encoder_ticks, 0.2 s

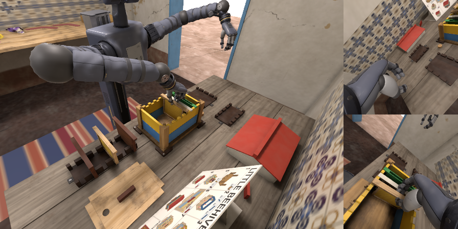R joints -52 128 50 125 115 -35 -16, 419 -117 165, -1 0 -100, 31 95 0, 12, tips 15 33 123, 24 60 125, 6 60 125, -10 43 56, -22 42 51. L joints 125 74 -105 94 110 -72 -14, 521 380 298, 0 0 -100, -82 57 0, 21, tips 15 -29 124, 23 -65 125, 7 -65 125, -10 -40 66, -21 -39 59. Torso joints 633. Base. Camera 667 -678 635, -31 67 -67, 89 45 4
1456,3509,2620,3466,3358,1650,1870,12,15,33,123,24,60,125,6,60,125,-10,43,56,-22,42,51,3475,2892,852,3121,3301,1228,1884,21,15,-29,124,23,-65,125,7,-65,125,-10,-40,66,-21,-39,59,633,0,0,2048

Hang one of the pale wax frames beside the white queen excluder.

1446,3513,2610,3468,3342,1666,1875,0,15,44,120,23,54,123,6,55,123,-10,43,56,-21,41,52,3475,2892,852,3121,3301,1228,1883,21,15,-29,124,23,-65,125,7,-65,125,-10,-40,66,-21,-39,59,633,0,0,2048
